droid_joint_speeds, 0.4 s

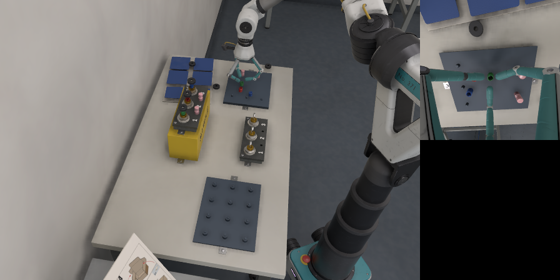R joints 65 113 -110 88 -76 48 -58, 154 -690 24, 0 0 -100, -90 -44 0, 27, tips 0 -19 167, 17 10 168, -17 10 168. Torso joints 480. Base. Camera 743 461 1063, -25 -63 -74, -94 35 2

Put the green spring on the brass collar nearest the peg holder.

[0.01, -0.10, -0.18, -0.08, 0.07, -0.17, -0.04, 0.85, 0.000, 0.000, 0.000, -0.003, -0.003, 0.000, 0.003, 0.000, 0.000, 0.000, 0.000, 0.000, 0.000]
